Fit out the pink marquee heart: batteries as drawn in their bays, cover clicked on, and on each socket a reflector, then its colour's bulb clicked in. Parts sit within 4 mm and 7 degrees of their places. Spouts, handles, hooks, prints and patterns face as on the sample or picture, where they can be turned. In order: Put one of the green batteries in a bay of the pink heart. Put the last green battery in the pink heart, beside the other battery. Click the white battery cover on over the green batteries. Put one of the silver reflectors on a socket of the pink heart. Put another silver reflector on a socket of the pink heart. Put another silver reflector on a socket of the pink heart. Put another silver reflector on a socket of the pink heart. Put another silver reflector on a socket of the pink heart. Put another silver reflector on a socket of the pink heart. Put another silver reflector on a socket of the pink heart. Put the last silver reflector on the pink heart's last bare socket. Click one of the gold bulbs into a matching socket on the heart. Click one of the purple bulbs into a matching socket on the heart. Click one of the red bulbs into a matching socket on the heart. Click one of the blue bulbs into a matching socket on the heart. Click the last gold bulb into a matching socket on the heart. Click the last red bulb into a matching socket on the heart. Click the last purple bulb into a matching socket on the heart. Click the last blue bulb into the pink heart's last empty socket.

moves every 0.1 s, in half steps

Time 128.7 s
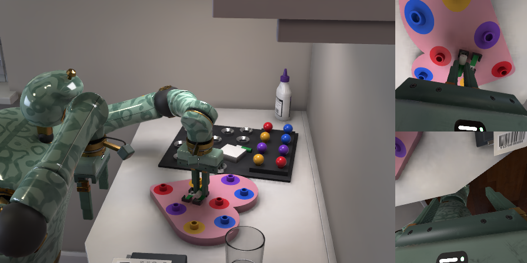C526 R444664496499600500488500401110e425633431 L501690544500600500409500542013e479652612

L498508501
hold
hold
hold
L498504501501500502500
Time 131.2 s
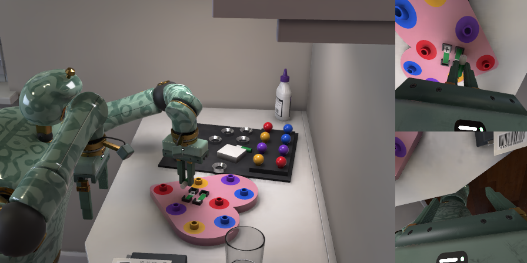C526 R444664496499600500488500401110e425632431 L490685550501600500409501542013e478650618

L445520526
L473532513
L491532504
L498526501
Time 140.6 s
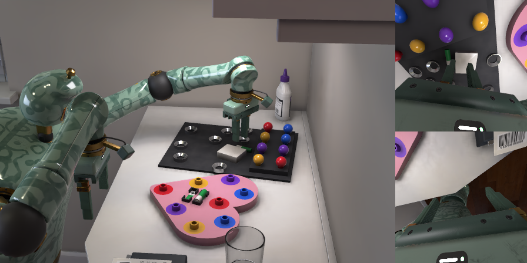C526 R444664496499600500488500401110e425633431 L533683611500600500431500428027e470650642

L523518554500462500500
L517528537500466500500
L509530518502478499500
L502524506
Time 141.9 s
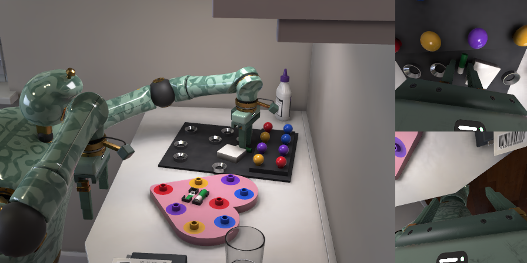C526 R444664496499600500488500401110e425633431 L537696619500600500450500414027e471658644

L498520501
L498512501
hold
hold
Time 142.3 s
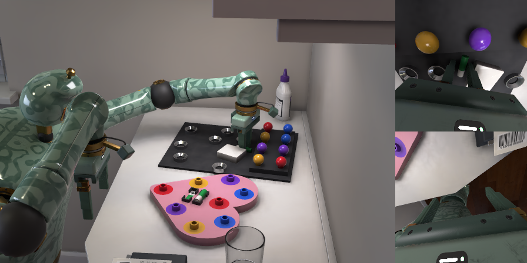C526 R444664496499600500488500401110e425633431 L537698619500600499450499414027e471660645

L499498498500500500473
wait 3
L498498501
hold
hold
L500490500
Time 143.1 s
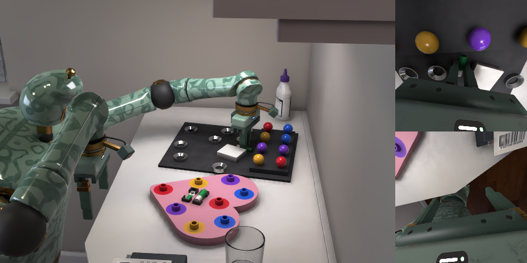C526 R444664496499600500488500401110e425633431 L537698619500600499450499414013e471659645

L499478498
L497462495
L491452489500502500500
L481450474500514500500
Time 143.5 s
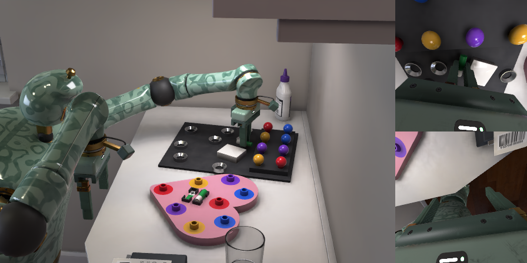C526 R444664496499600500488500401110e425633431 L537691618500600499449499414013e471655643

L472458456500528500500
L466470444500536500500e497492499
L463480438500538500500
L461488437500536500500
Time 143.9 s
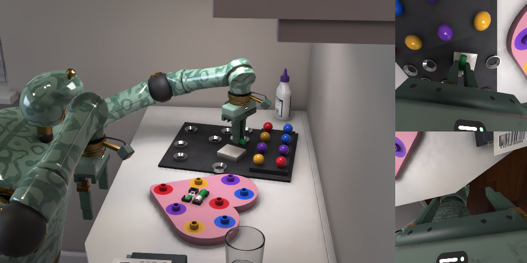C526 R444664496499600500488500401110e425633431 L530685607500600500430500428013e470652643

L460490435500536500500
L459494436499536503500
L461498437499536503500
L461500437498538501500
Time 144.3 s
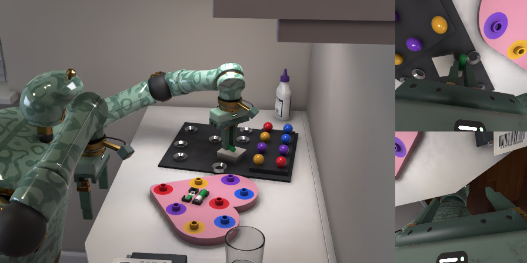C526 R444664496499600500488500401110e425633431 L522684594500600500414500449013e471651641

L460500435500538500500
L460498435500536500500
L460498435500536500500
L460498438498536501500
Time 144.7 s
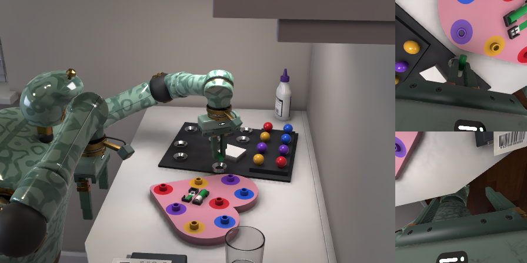C526 R444664496499600500488500401110e425633431 L514684580500600500403500474013e473651637

L460498438498536501500
L460498435500536500500
L462498434500536500500e513500461
L460498435500536500500e513504461
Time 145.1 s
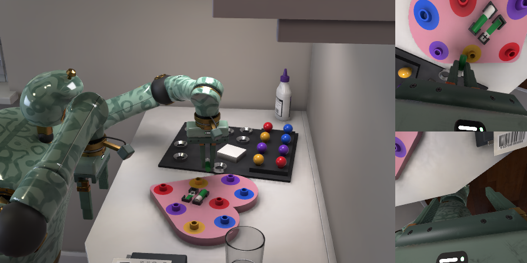C526 R444664496499600500488500401110e425633431 L505684567500600500400500500013e475650630

L461500437500536500500
L461500437500538500500
L463500438498536501500
L465508446498536501500
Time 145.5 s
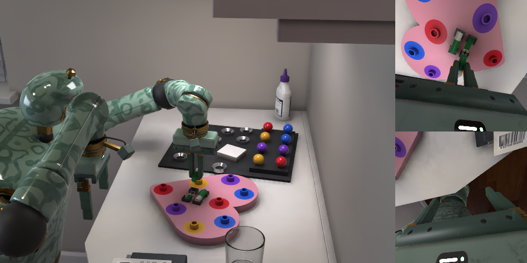C526 R444664496499600500488500401110e425633431 L497684554500600500404500527013e477649621

L473518458500534500500
L484522475500522500500
L495520492
L498512501
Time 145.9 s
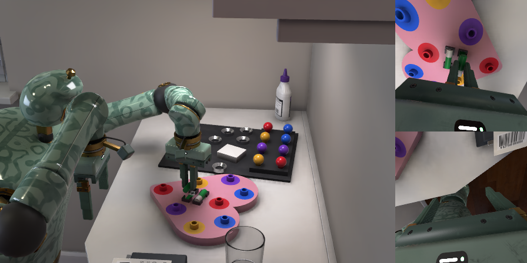C526 R444664496499600500488500401110e425633431 L493688548500600500409500542013e478651617

hold
hold
hold
L500506500
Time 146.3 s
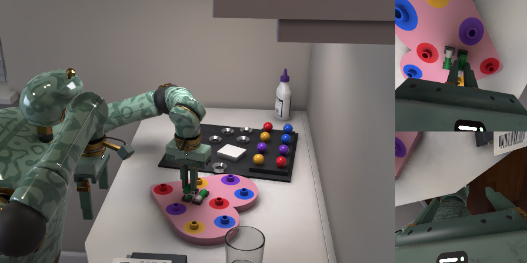C526 R444664496499600500488500401110e425633431 L494689548500600499409500542013e478652617

L502514499502500499500
L502514499
L499510498
L498506501
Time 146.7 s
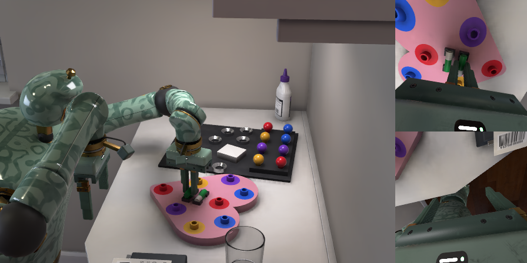C526 R444664496499600500488500401110e425633431 L494691547501600500409500542013e479653617

L498502501
hold
hold
L497504499501500502500
L498510501
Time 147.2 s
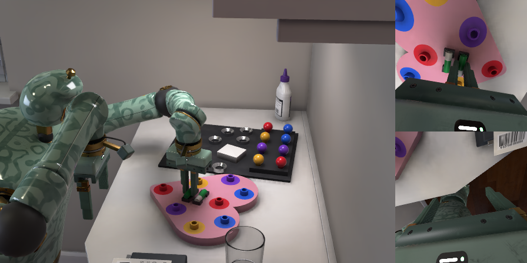C526 R444664496499600500488500401110e425633431 L494692548500600501409500542013e479654617

L497518502
L497522502
L495528503
L495530503
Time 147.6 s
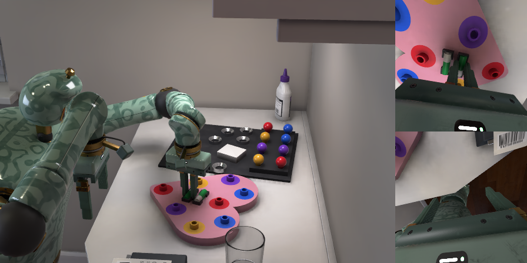C526 R443664496500600500488500401110e425633431 L494694548501600499409501542013e479655618

L495532503
L495530503
L497520502
L498508501
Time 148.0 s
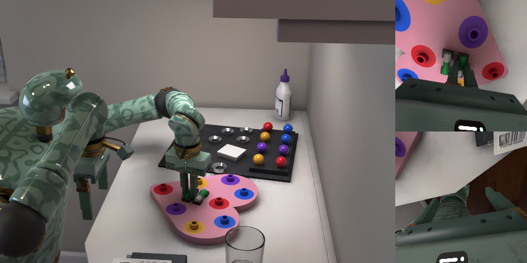C526 R443664496499600500488500401110e425633431 L494694548501600500409501542013e479655618

L500500500
L500494500
hold
hold
L500494500499500498510
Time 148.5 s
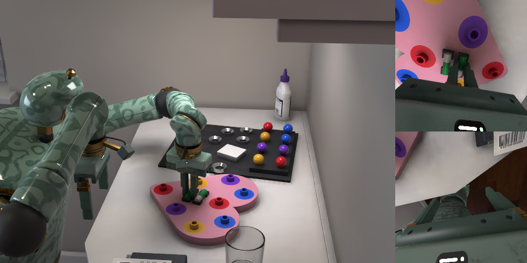C526 R444664496499600500488500401110e425633431 L494694548499600501409499542013e479655617

L500494500498500501508
hold
L498498501500500500500
hold
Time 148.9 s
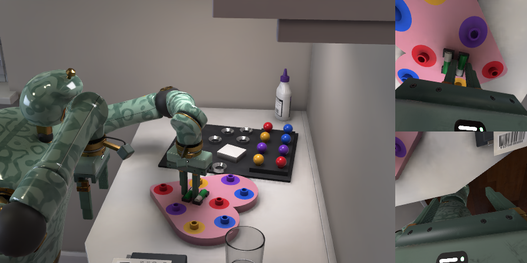C526 R444664496499600500488500401110e425633431 L494693548499600500409499542021e479654617

L498490501
L500480500e500496496
L501474497e497486492
L505476497e498486489
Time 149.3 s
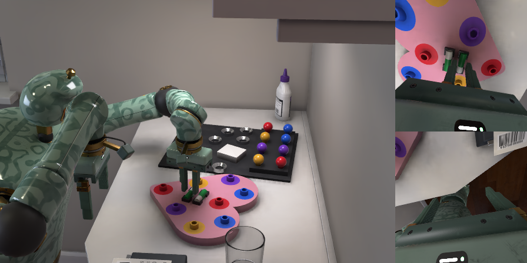C526 R444664496499600500488500401110e425633431 L494690548499600500409499542021e479653617

L515480493
L522488490
L528498489
L528504489500500500479
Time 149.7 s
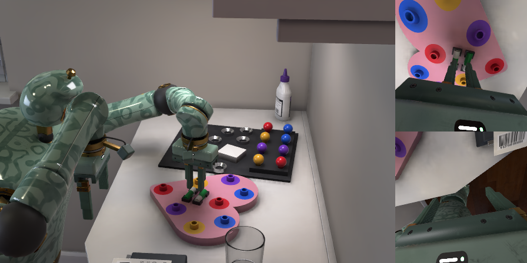C526 R444664496499600500488500401110e425633431 L498687546499600500409499542021e478651613

L519504492
L507504496
L499506498
L498508501
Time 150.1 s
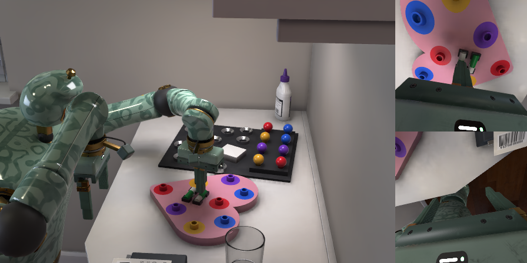C526 R444664496499600500488500401110e425633431 L501689544499600500409499542000e479651612

L498510501
L498512501
hold
hold
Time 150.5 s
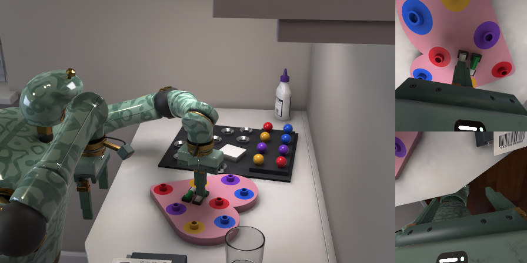C526 R444664496499600500488500401110e425633431 L501691544499600500409499542000e479652612

hold
L498512501
L495522503
L495532503
L493540504
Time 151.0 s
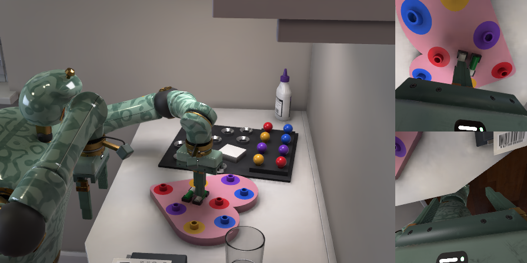C526 R443664496500600500488500401110e425633431 L501691545500600499409501542000e479653613

hold
hold
L498528501
L500516500
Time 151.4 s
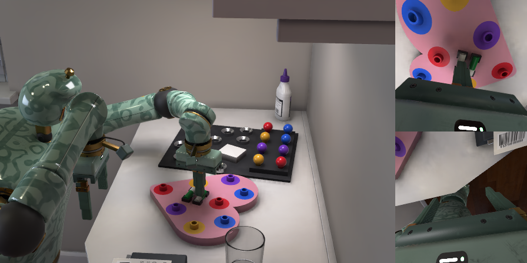C526 R443664496500600500488500401110e425633431 L500691545501600499409502542000e479653613

L502510499
L502506499
L502504499
hold
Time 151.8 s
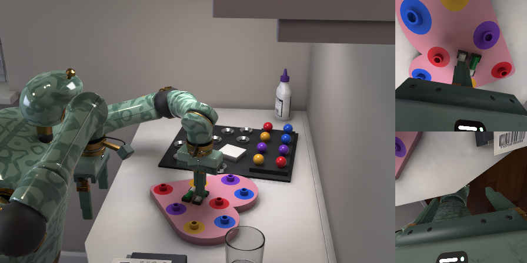C526 R443664496499600500488500401110e425633431 L501691545499600500409499542000e479653612

hold
hold
L500496500
L502488499
L502474499
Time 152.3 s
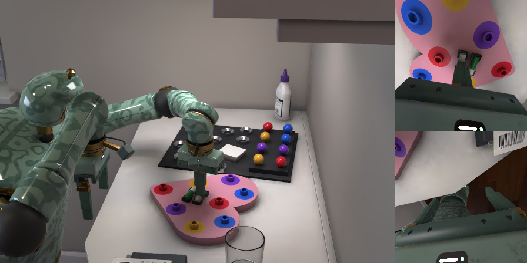C526 R444664496499600500488500401110e425633431 L501690544499600500409499542000e479652612

L497464499
L497474499
hold
hold
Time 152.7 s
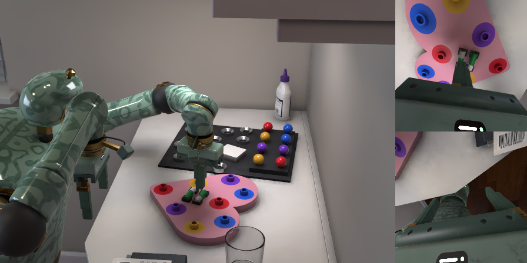C526 R443664496499600500488500401110e425633431 L501686544499600500409499542000e478648611

hold
L498498501
hold
L502500511499502498540
L510502527499504498540
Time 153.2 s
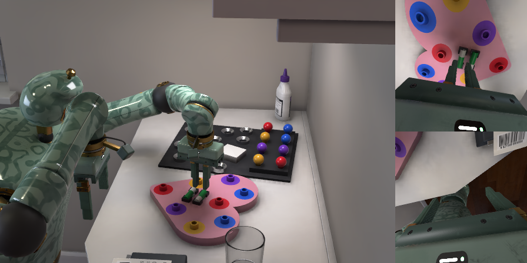C526 R444664496499600500488500401110e425633431 L502686546500600500410500543034e478648612

L519502552499506498540
L528504580500506500540
L535506599500506500525e490508573
L538506606501506502500e486510574
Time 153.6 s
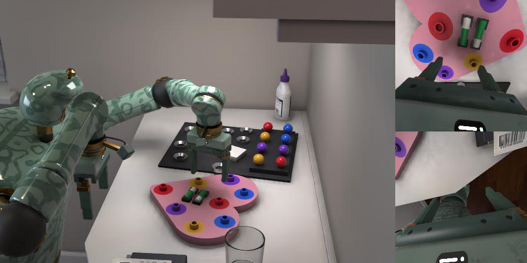C526 R444664496499600500488500401110e425633431 L508687563500600499412501547084e476649624

L539506608501506502500
L539506608502506499500
L539506608502506499500
L538504606500506500500
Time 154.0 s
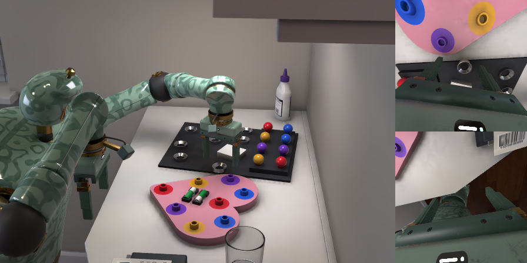C526 R444664496499600500488500401110e425632431 L517688585500600500414501551084e472650639

L539504604500506500500
L539506604500506500500
L534506593501506502500
L524502570503506501500
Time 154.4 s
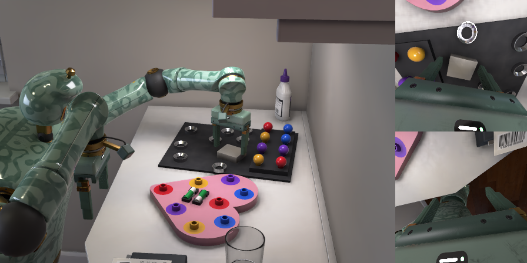C526 R444664496499600500488500401110e425632431 L525690606500600499416500555084e467650647

L514500541502506499500
L506500517
L500500504
hold
hold
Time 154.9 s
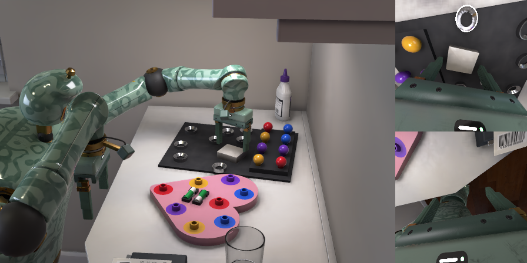C526 R444664496499600500488500401110e425632431 L527690609500600500418500557084e466650649

L496516498
L495532496500498500500
L496534498
L499522498
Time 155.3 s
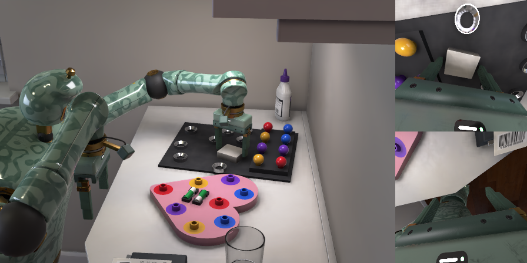C526 R444664496499600500488500401110e425632431 L526695609500600500417500556084e467653650

L499510498
hold
L498500501
L498500501500500500473
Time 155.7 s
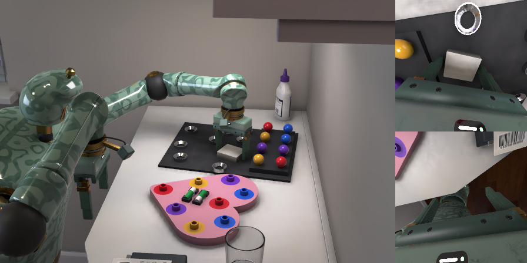C526 R444664496499600500488500401110e425632431 L526697609500600500417500556084e467654650

hold
hold
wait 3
L499492498
L499486498
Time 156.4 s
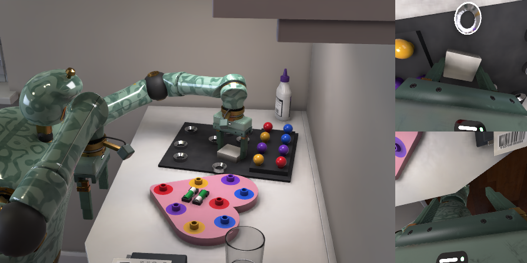C526 R444664496499600500488500401110e425632431 L526696609500600500417500556070e467654650

L498476501
L497468499500498500500
L493462490500484500500
L490458480502470499500e506484484
